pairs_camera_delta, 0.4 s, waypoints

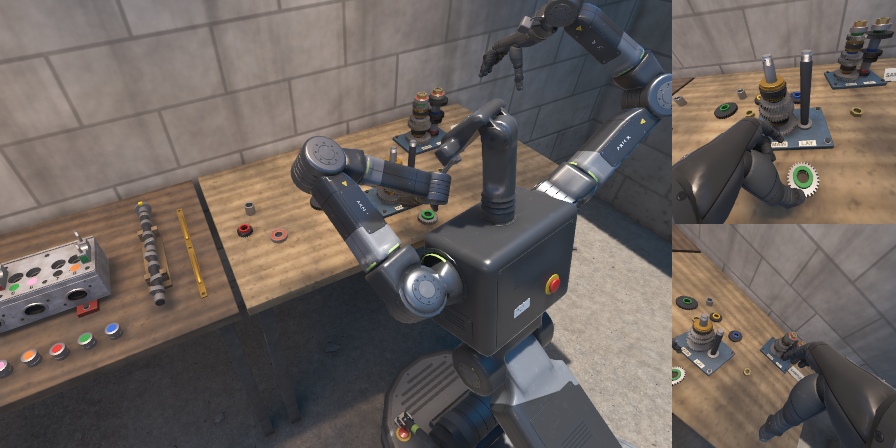R 439 -386 1078, 5 74 67, -58 -53 62, 96, tips 15 -12 123, 21 106 124, 4 106 125, -13 107 122, -28 104 102. L 252 -67 1190, 40 40 83, 69 46 -56, 53, tips 15 -1 125, 15 -93 126, 6 -44 74, -10 -40 66, -21 -39 60. Base. Camera 842, -5 -74 -67

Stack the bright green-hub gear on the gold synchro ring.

R: position x=-1 y=+0 z=+0 | L: position x=+24 y=+24 z=+30 rotation rx=+0.4 ry=+2.4 rz=+1.8 thumb thumb_x=+0 thumb_y=+0 thumb_z=+0 index index_x=+0 index_y=+0 index_z=+0 middle middle_x=+0 middle_y=+0 middle_z=+0 ring ring_x=+0 ring_y=+0 ring_z=+0 little little_x=+0 little_y=+0 little_z=+0 | base forward=+0 left=+0 turn_left=+0.0
